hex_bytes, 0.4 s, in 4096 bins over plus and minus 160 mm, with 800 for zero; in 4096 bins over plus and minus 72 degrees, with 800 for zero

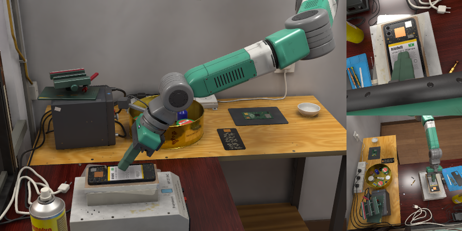R -117 594 969, -56 83 -7, -13 0 99, 0. Base. Camera 1515, 0 43 90, 100 0 0

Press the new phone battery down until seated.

7D57FE83E800800800FE1800800800
